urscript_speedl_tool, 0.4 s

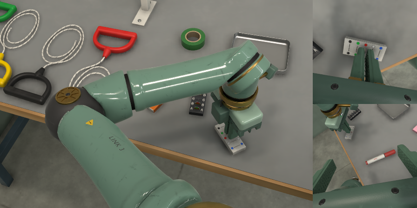R 364 535 382, -59 67 44, 65 8 76, 110. L 113 748 461, 0 100 1, 42 1 -91, 4. Camera 782, -5 81 58, 100 6 0

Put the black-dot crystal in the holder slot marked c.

speedl(in_tool([0.000, 0.000, 0.000, 0.00, 0.00, 0.00]), a=5) # right
rq_move(0) # right
speedl(in_tool([0.001, -0.002, 0.012, 0.00, 0.00, 0.00]), a=5) # left
rq_move(239) # left
